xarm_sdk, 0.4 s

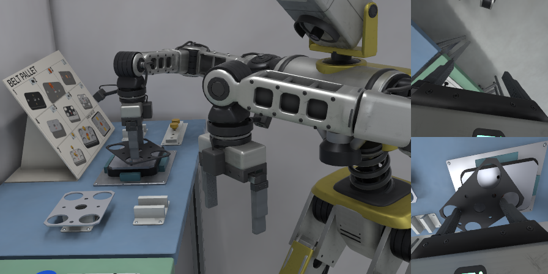R 322 -401 926, 1 0 -100, -58 -81 0, 89. L 437 128 982, 0 0 -100, 0 100 0, 110. Base. Camera 919 752 1373, -54 -78 -32, -81 59 -5
right.set_servo_cartesian([322.2, -401.1, 925.8, -179.9, -0.4, -35.8])
right.set_gripper_position(684)
left.set_servo_cartesian([437.0, 128.5, 981.7, -180.0, 0.0, -179.9])
left.set_gripper_position(850)
base.move(0.0, 0.0, 0.0)

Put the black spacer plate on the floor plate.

right.set_servo_cartesian([305.0, -441.3, 925.3, -179.8, -0.4, -65.6])
right.set_gripper_position(608)
